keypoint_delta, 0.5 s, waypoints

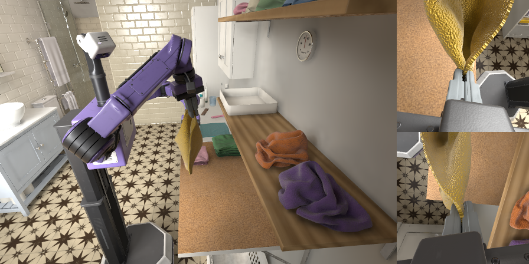R -27 272 653, 15 98 16, 89 -21 40, 6. L -57 521 909, -3 73 -68, -100 3 8, 4. Base. Camera 1647, -2 47 88, 100 3 0

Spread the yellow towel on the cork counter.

R503449529502500505492501506 L513533476478457468477458464 B500500500
